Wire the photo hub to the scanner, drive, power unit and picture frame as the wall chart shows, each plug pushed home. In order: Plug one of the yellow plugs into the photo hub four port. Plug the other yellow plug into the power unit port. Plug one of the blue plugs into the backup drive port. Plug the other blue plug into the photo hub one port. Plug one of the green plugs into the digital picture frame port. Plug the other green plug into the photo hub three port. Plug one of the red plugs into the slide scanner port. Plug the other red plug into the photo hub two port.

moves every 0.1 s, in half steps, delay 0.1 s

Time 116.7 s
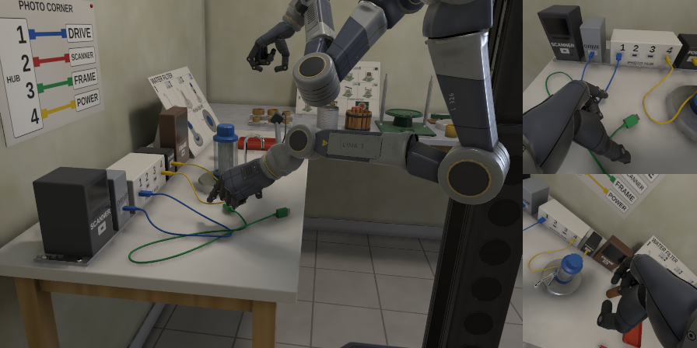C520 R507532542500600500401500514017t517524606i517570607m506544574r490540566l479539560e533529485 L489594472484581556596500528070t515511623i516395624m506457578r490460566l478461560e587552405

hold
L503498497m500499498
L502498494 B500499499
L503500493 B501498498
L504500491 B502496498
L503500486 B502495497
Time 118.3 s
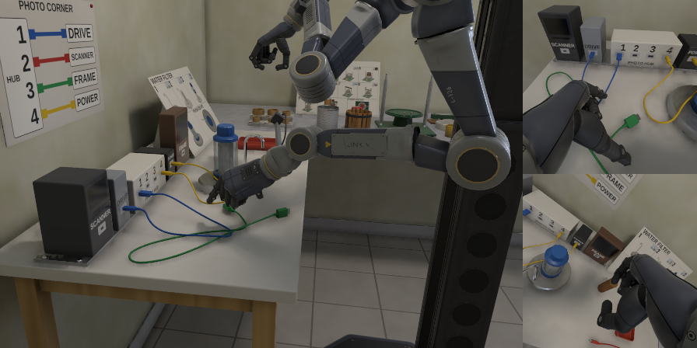C520 R509532555500600500402500518017t517524606i517570607m506544574r490540566l479539560e533529497 L489594472484581556596500528072t515512623i515395624m506456575r490460566l478461560e593549414

L508500460 B505487491
L505500457500496500500 B505486491
L506500455500496500500 B505486490
L508498456500496500500 B506486489
L509500454500496500500 B506485490
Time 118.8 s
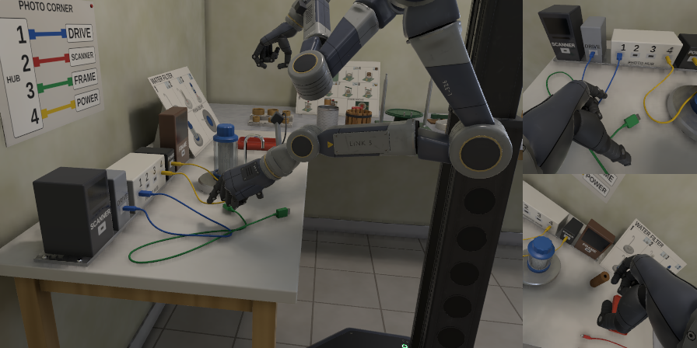C520 R511532565500600500402500521017t517524606i517570607m506544574r490540566l479539560e532529506 L489594472484581556596500528072t515512623i515395624m506456575r490460566l478461560e595546420

L507500452500496500500 B506485490
L507500452500496500500 B506484489
L507498452499496502500 B506484489
L507498452499494502500 B506484489
L509500452500494500500 B506484489
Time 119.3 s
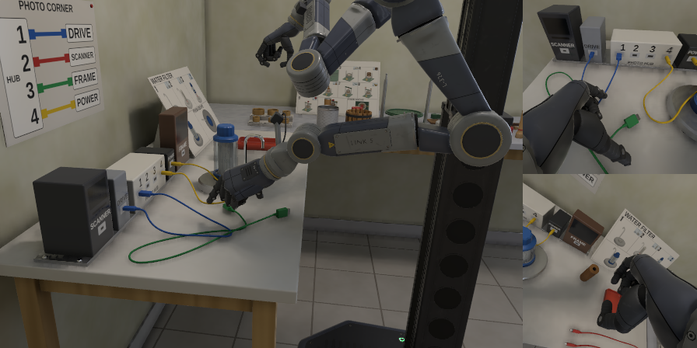C520 R513532578500600500403500525017t517524606i517570607m506544574r490540566l479539560e532529518 L489594472484581556596500527072t515512623i515395624m506456575r490460566l478461560e596543424

L507500452500496500500 B506484489
L507500452500496500500 B506484489
L509500452500496500500 B506485489
L509500452500496500500 B506485489
L507500452500496500500 B506485489
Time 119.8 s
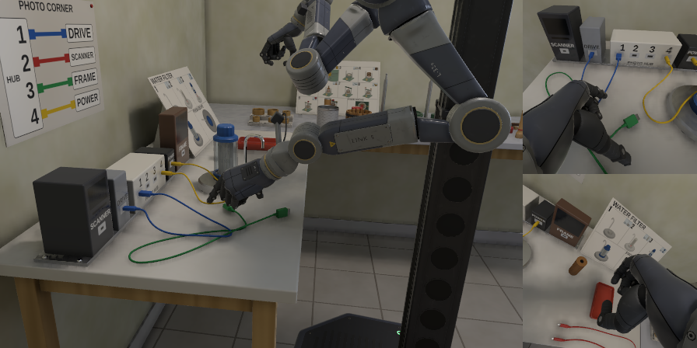C520 R516532590500600500404500529017t517524606i517570607m506544574r490540566l479539560e533529529 L489594472484581556596500528072t515512623i515395624m506456575r490460566l478461560e596539427

L507498452500496500500 B505485489
L509498454500494500500e504478465 B505485490
L508500456e503476465 B506485490
L507500458500496500500e501478468 B506486490
L507500460500496500500 B505487491
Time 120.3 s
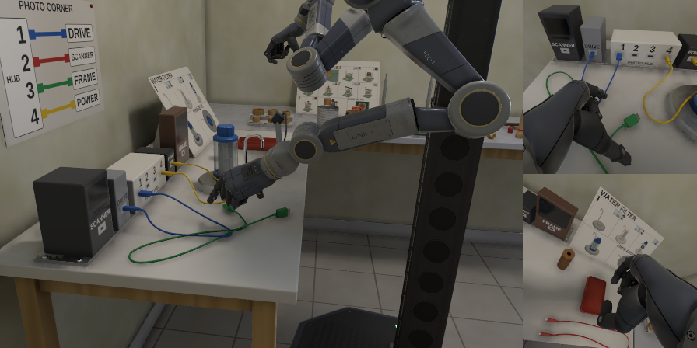C520 R520532602500600500406500533017t517524606i517570607m506544574r490540566l479539560e534528541 L489594472484581556596500528072t515512623i515395624m506456575r490460566l478461560e594533426

L506500462500496500500 B504487492
L508500462500496500500 B504488492
L507498464 B505489492
L506498466499496502500 B505490492
L505500470 B504490493
